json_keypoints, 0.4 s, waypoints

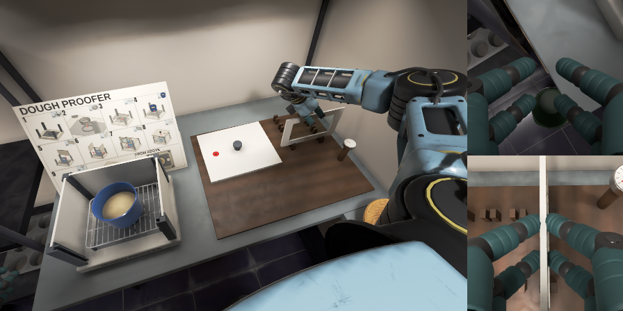R 458 -575 151, -15 -62 -77, -97 24 0, 0, tips 18 -9 130, 19 6 130, -19 7 130, -19 -8 131. L 461 362 90, 36 -33 -87, -71 -70 -3, 16, tips 19 16 131, 19 -16 131, -19 -16 131, -19 16 131. Base. Head -32 52. Camera 118 -40 658, 53 -32 -79, -52 -85 0
{"right": {"points": [476.5, -500.9, 243.1, 467.6, -577.4, 150.5, 448.2, -572.5, 150.5], "thumb": [18.2, -8.7, 130.2], "index": [18.6, 6.3, 130.5], "middle": [-18.6, 7.4, 130.5], "ring": [-18.6, -7.7, 130.6]}, "left": {"points": [418.1, 402.0, 194.6, 448.8, 349.7, 89.5, 474.2, 374.7, 90.6], "thumb": [18.6, 16.2, 130.8], "index": [18.6, -15.7, 131.0], "middle": [-18.6, -16.0, 131.1], "ring": [-18.6, 15.9, 131.1]}, "base": [0.0, 0.0, 0.000], "head": [-0.551, 0.901]}

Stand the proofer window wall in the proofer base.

{"right": {"points": [500.3, -386.8, 298.3, 525.6, -459.9, 206.0, 506.1, -464.1, 206.1], "thumb": [18.2, 8.1, 121.7], "index": [18.6, -19.8, 114.1], "middle": [-18.6, -18.8, 114.1], "ring": [-18.6, 17.4, 115.2]}, "left": {"points": [418.0, 402.4, 194.4, 448.5, 349.8, 89.4, 474.4, 375.3, 90.5], "thumb": [18.6, 16.5, 130.8], "index": [18.6, -16.3, 131.0], "middle": [-18.6, -15.8, 131.1], "ring": [-18.6, 16.7, 131.1]}, "base": [0.1, -0.2, 0.000], "head": [-0.549, 0.901]}
